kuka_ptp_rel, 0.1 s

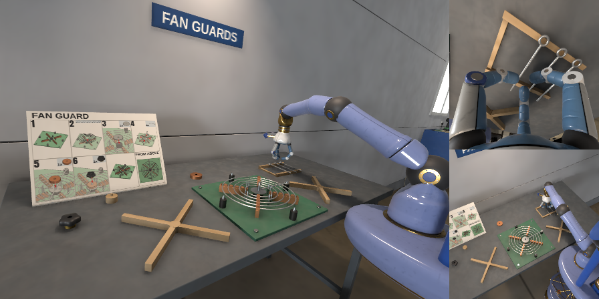R joints -12 58 -39 55 33 77 70, 664 -48 67, -2 0 -100, 0 -100 0, 20, tips 0 -18 132, 16 9 133, -16 9 132. Torso joints 514. Base. Camera -95 904 395, 77 -59 -25, -58 -81 10

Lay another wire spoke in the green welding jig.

PTP_REL {A1 0.35, A2 0.13, A3 0.28, A4 -0.16, A5 0.15, A6 0.12, A7 -0.36}
